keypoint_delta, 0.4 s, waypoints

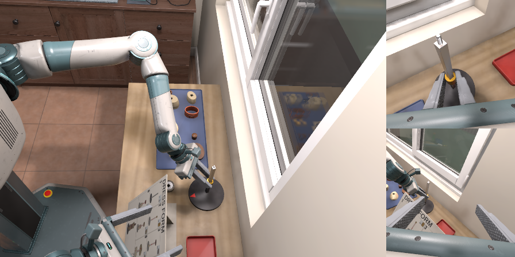R -16 788 235, 76 43 49, 60 -18 -78, 128. L 152 1069 508, 64 74 -20, -30 0 -95, 25. Base. Camera 1189, 7 81 58, 100 -8 0

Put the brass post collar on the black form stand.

R501500498498500502500502503 L500568500507500524493500476 B500500500
